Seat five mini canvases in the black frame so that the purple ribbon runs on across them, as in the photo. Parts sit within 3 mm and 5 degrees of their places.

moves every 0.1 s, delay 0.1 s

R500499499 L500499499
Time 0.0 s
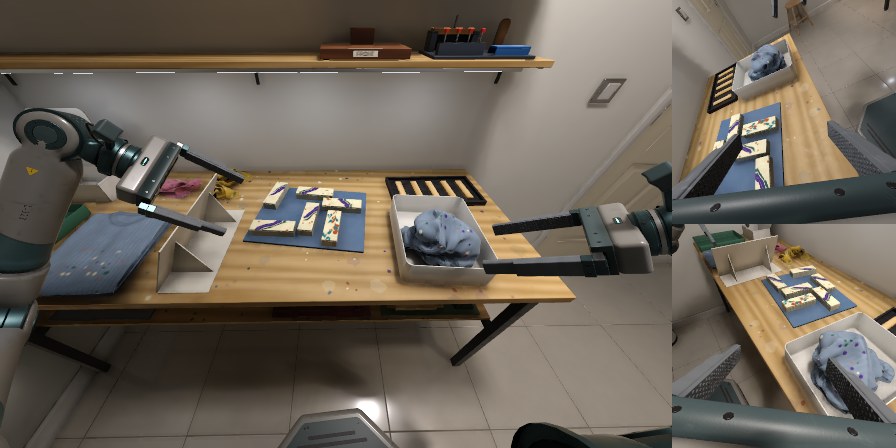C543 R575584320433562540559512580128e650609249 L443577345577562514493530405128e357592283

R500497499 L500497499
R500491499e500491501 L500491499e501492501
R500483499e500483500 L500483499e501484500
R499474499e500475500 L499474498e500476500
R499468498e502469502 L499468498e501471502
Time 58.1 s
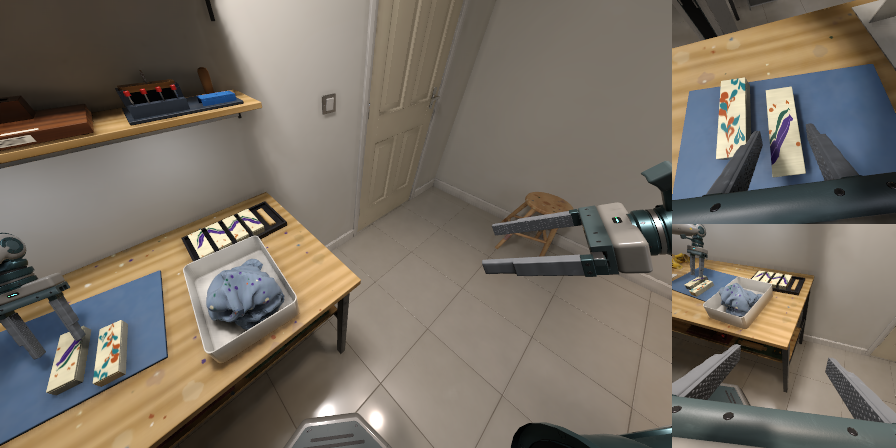C543 R575584321433562540559512580128e650609249 L325655298530583453416500446066e338573257

hold
hold
hold
L502502497
L503506494
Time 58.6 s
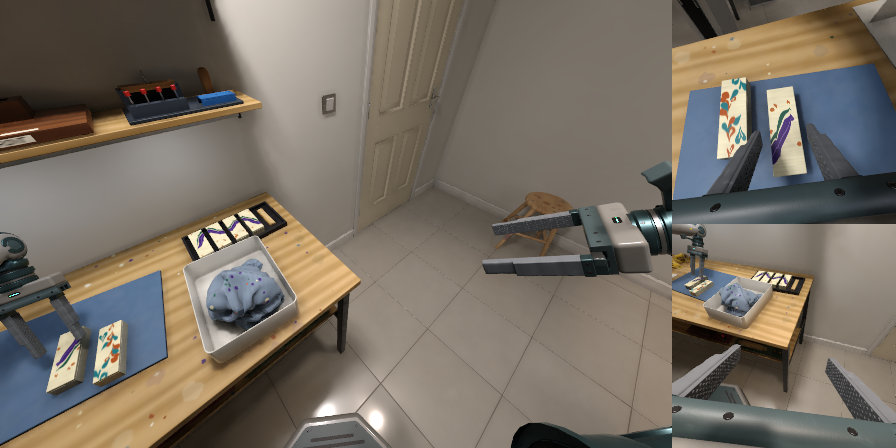C543 R575584321433562540559512580128e650609250 L325655299530583453416500446066e338573257

L505510492
L506513490
L506515490500501500500
L506514490
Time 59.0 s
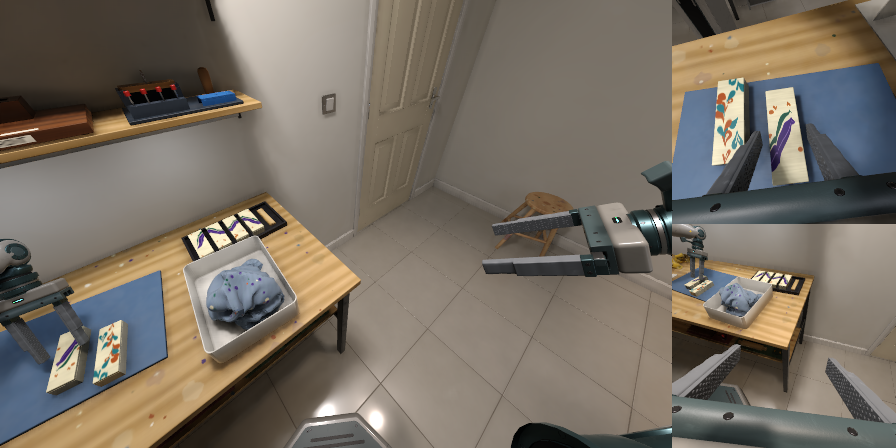C543 R575584321433562540559512580128e650609250 L326659296530583453416500446066e338573255

L505512492
L504509494
hold
hold
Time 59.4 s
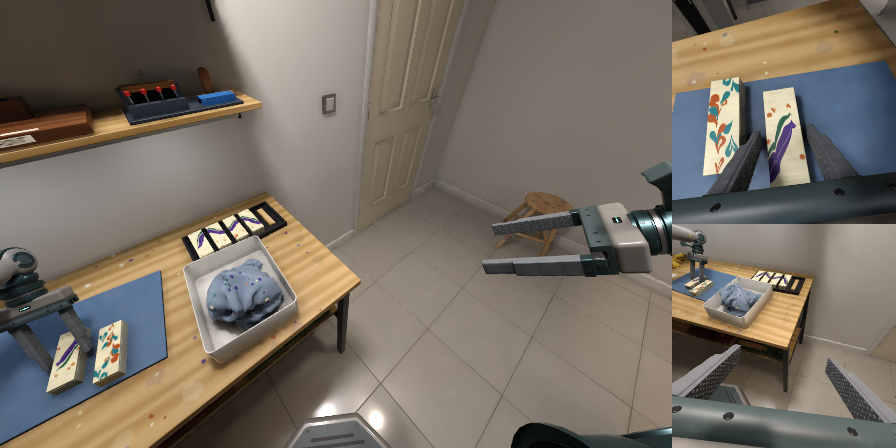C543 R575584321433562540559512580128e650609250 L328663294530583452415500447066e337575253

hold
L501499499
hold
hold
L500499499500500501471
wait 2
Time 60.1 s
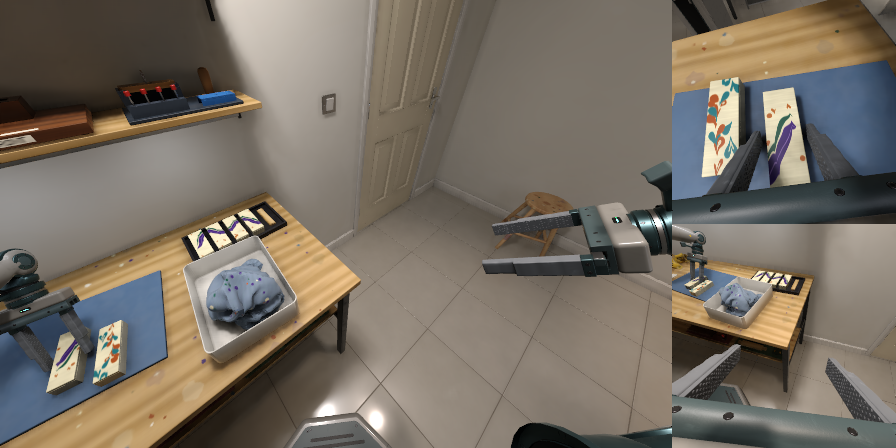C543 R575584321433562540559512580128e650609250 L328663294530583453415500447050e337575253

L501499499500500500500
L501496499
L501491499
L501482499
L501474499
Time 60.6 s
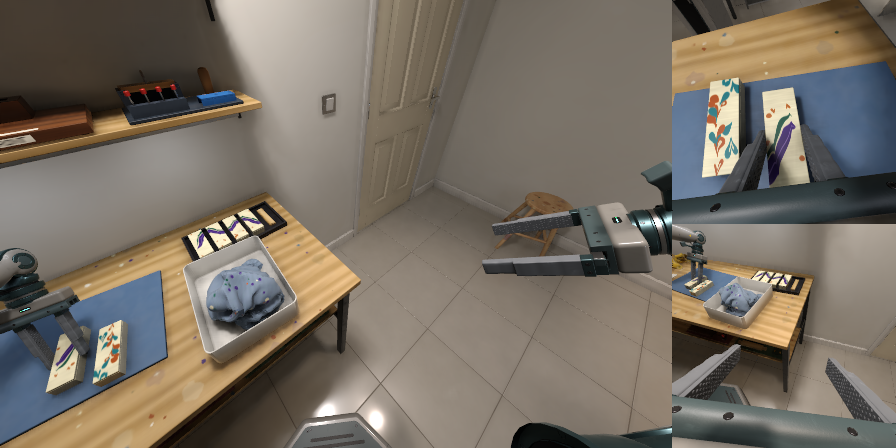C543 R575584321433562540559512580128e650609249 L328663294530583452415500447049e337574252

L503469509500498500500
L506469526500496500500
L511474545500489499500
L517480562500481500500
